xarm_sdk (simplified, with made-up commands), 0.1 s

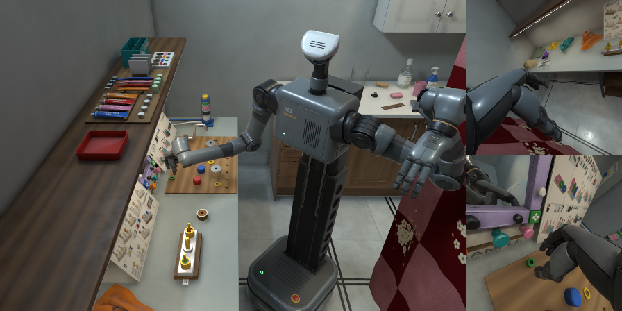R 368 -555 78, 1 1 -100, -25 -97 -1, 35, tips 16 21 124, 26 73 125, 6 72 125, -13 40 67. L 266 441 545, 0 0 -100, -100 0 0, 96, tips 17 13 122, 29 -106 123, 6 -107 125, -18 -107 121. Base. Camera 1124 594 1158, -58 -56 -60, -69 72 0
right.set_servo_cartesian([368.3, -555.1, 77.7, -179.6, -0.4, -14.3])
right.set_gripper_position(314)
right.move_thumb(16.5, 20.5, 123.7)
right.move_index(25.9, 72.6, 125.0)
right.move_middle(5.6, 72.4, 124.5)
right.move_ring(-13.1, 40.1, 66.6)
left.set_servo_cartesian([265.7, 440.5, 545.1, -180.0, -0.2, -90.0])
left.set_gripper_position(850)
left.move_thumb(16.9, 12.7, 121.9)
left.move_index(29.1, -106.0, 123.5)
left.move_middle(5.6, -106.9, 124.6)
left.move_ring(-18.0, -107.0, 121.0)
base.move(0.0, 0.0, 0.0)

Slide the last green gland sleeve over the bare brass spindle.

right.set_servo_cartesian([367.3, -556.1, 61.6, -179.8, -0.5, -14.3])
right.set_gripper_position(315)
right.move_thumb(16.7, 21.0, 123.9)
right.move_index(25.8, 72.6, 125.0)
right.move_middle(5.6, 72.3, 124.4)
right.move_ring(-13.3, 40.1, 65.9)
left.set_servo_cartesian([265.8, 441.1, 544.9, -180.0, -0.2, -90.0])
